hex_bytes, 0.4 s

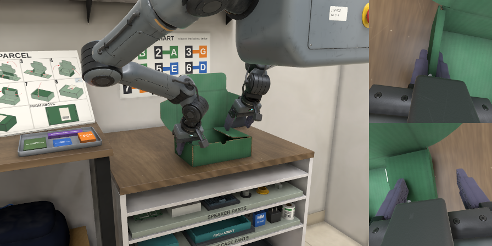R 204 314 1170, -22 84 50, 91 0 41, 85. L -12 381 1076, -22 84 50, 91 0 40, 13. Base. Camera 414, 0 25 97, 100 1 0

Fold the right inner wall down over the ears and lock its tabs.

7317769578037EF7FA61D800800800800800800FFF800800800
